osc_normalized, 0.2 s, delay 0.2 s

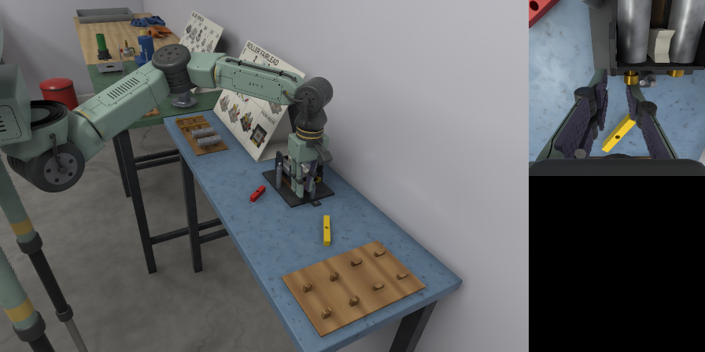R 771 -164 62, 0 1 -100, 100 -4 0, 21. Base. Camera 315 -775 603, 40 72 -56, 88 -47 3

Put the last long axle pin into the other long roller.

[-0.002, 0.008, 0.003, -0.003, -0.004, -0.001, 0.64, 0.000, 0.000, 0.000]
